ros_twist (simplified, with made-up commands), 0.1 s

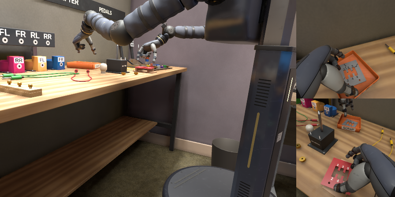R 545 21 823, -26 39 -88, 82 57 1, 53, tips 15 1 124, 15 93 125, 6 44 74, -10 40 66, -21 39 60. L 767 271 847, 23 -43 -87, -88 -47 -1, 62, tips 15 5 124, 15 -99 125, 6 -44 74, -10 -40 66, -22 -39 59. Base. Camera -369 846 882, 71 -67 -22, -67 -74 7

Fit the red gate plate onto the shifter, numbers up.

right_twist: {linear: {x: 0.000, y: 0.000, z: 0.000}, angular: {x: 0.00, y: 0.00, z: 0.00}}
right_gripper: {position: 0.053}
right_thumb: {thumb_x: 0.000, thumb_y: 0.000, thumb_z: 0.000}
right_index: {index_x: 0.000, index_y: 0.000, index_z: 0.000}
right_middle: {middle_x: 0.000, middle_y: 0.000, middle_z: 0.000}
right_ring: {ring_x: 0.000, ring_y: 0.000, ring_z: 0.000}
right_little: {little_x: 0.000, little_y: 0.000, little_z: 0.000}
left_twist: {linear: {x: -0.231, y: 0.028, z: 0.034}, angular: {x: -0.27, y: -0.14, z: -0.07}}
left_gripper: {position: 0.062}
left_thumb: {thumb_x: 0.000, thumb_y: 0.000, thumb_z: 0.000}
left_index: {index_x: 0.000, index_y: 0.000, index_z: 0.000}
left_middle: {middle_x: 0.000, middle_y: 0.000, middle_z: 0.000}
left_ring: {ring_x: 0.000, ring_y: 0.000, ring_z: 0.000}
left_little: {little_x: 0.000, little_y: 0.000, little_z: 0.000}
cmd_vel: {linear: {x: 0.000, y: 0.000}, angular: {z: 0.00}}
